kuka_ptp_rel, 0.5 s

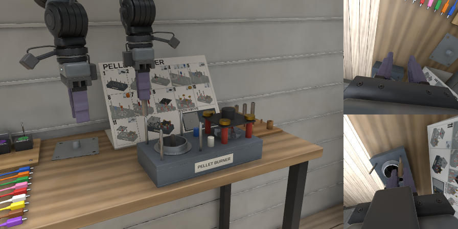R joints 81 -11 -110 93 -72 -9 110, 300 111 206, 0 0 -100, 99 -10 0, 15. L joints 81 63 -122 132 -61 -29 70, 258 279 187, 0 0 -100, 99 12 0, 36. Torso joints 663. Base. Camera -367 312 373, 88 -37 -31, -40 -92 -3

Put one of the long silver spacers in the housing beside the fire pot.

R: PTP_REL {A1 -1.00, A2 -0.04, A3 -0.84, A4 -0.99, A5 1.02, A6 -0.64, A7 -0.92}
R: GRIP(7.6)
